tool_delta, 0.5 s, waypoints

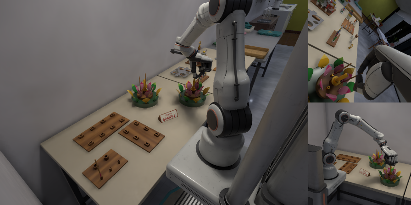R 296 509 1015, 20 98 -6, 79 -12 61, 0, tips 25 54 154, 26 76 157, 9 62 94, -14 59 84, -31 58 76. Base. Camera 698, 0 57 82, 100 1 0

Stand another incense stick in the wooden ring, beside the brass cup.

R501500503t500503499i500497499m500500500r500500500l501500500
